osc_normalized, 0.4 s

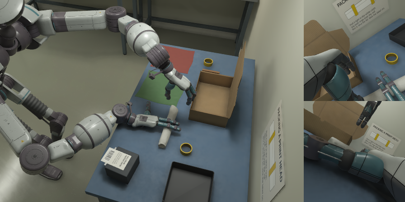R 903 -9 799, 55 7 -83, 83 -3 55, 119, tips 154 1 39, 38 177 119, 6 190 125. L 968 65 1008, 0 -1 -100, -100 0 0, 80, tips 21 -8 153, 30 -108 155, 6 -108 155. Base. Camera 1096 -807 1939, -20 65 -74, 96 29 0

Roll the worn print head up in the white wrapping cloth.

[0.143, 0.001, -0.006, 0.000, 0.000, 0.000, -1.00, 0.000, 0.000, 0.000, 0.000, 0.000, 0.000, 0.000, 0.000, 0.000, 0.000, 0.000, 0.000, 0.000, 0.000, 0.000, -0.35, 0.000, 0.000, 0.000, 0.000, 0.000, 0.000, 0.000, 0.000, 0.000, 0.000, 0.000, 0.000]
